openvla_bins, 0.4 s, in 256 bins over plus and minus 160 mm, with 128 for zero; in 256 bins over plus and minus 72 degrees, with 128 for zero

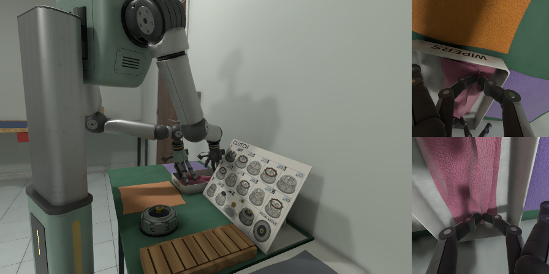R 59 202 1157, 9 95 29, -37 -24 90, 0, tips 0 -7 143, 23 102 129, 0 11 145, -23 102 129. L -130 199 1088, 6 95 30, -60 -21 77, 0, tips 0 3 142, 23 -102 129, 0 -15 147, -23 -102 130. Base. Camera 458, 7 -98 -19

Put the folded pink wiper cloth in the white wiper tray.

126 129 132 127 129 128 0 128 128 128 128 128 128 128 128 128 128 128 128 124 129 133 133 128 131 0 128 128 128 128 128 128 128 128 128 128 128 128 128 128 128
